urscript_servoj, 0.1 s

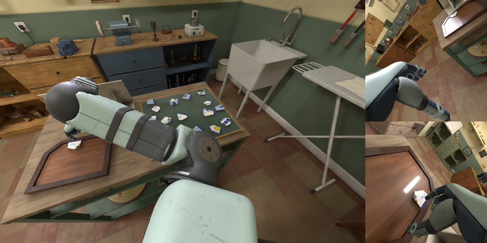R joints 118 -6 -46 74 -64 0 -11, 611 -251 78, 1 0 -100, 82 57 1, 42, tips 12 2 104, 12 77 106, 6 36 62, -8 34 55. L joints 169 71 47 99 80 -29 -88, 423 377 274, 1 0 -100, -87 50 -1, 81, tips 13 10 103, 18 -89 104, 3 -90 105, -11 -90 102. Torso joints 677. Base. Head -75 50. Camera 72 -73 567, 17 -62 -77, -96 -26 0
servoj([2.0562, -0.1049, -0.8016, 1.3002, -1.1251, -0.0042, -0.1854]) # right
rq_move(122) # right
set_thumb([0.012, 0.002, 0.104]) # right
set_index([0.012, 0.077, 0.106]) # right
set_middle([0.006, 0.036, 0.062]) # right
set_ring([-0.008, 0.034, 0.055]) # right
servoj([2.9489, 1.2386, 0.8168, 1.7347, 1.4026, -0.5097, -1.5440]) # left
rq_move(0) # left
set_thumb([0.013, 0.010, 0.103]) # left
set_index([0.018, -0.089, 0.104]) # left
set_middle([0.003, -0.090, 0.105]) # left
set_ring([-0.011, -0.090, 0.102]) # left
set_torso([0.677])
set_base([0.000, 0.000, 0.0000])
set_head([-1.3028, 0.8786])

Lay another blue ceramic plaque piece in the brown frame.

servoj([2.1236, -0.0348, -0.8451, 1.5111, -1.2284, -0.0155, -0.4749]) # right
set_thumb([0.012, 0.002, 0.105]) # right
set_middle([0.006, 0.037, 0.062]) # right
servoj([2.9485, 1.2401, 0.8173, 1.7383, 1.4014, -0.5077, -1.5415]) # left
set_torso([0.678])
